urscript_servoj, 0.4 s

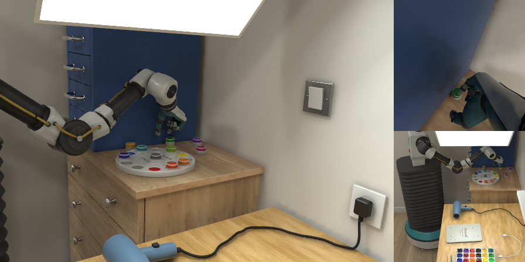R joints 50 8 77 26 -84 13, 676 -209 59, 1 41 -91, 100 -4 -1, 23, tips 15 20 124, 15 74 126, 6 43 74, -9 40 66, -21 40 59. Torso joints 284. Base. Camera -275 -1099 377, 77 60 -23, 63 -78 5
servoj([0.8772, 0.1345, 1.3453, 0.4485, -1.4612, 0.2263])
rq_move(193)
set_thumb([0.015, 0.020, 0.124])
set_index([0.015, 0.074, 0.126])
set_middle([0.006, 0.043, 0.074])
set_ring([-0.009, 0.040, 0.066])
set_little([-0.021, 0.040, 0.059])
set_torso([0.284])
set_base([0.000, 0.000, 0.0000])

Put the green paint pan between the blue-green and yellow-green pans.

servoj([1.0104, 0.0922, 1.0666, 0.3917, -1.3319, 0.1319])
rq_move(192)
set_index([0.015, 0.074, 0.125])
set_ring([-0.009, 0.040, 0.065])
set_little([-0.021, 0.039, 0.060])
set_base([0.000, 0.000, 0.0003])
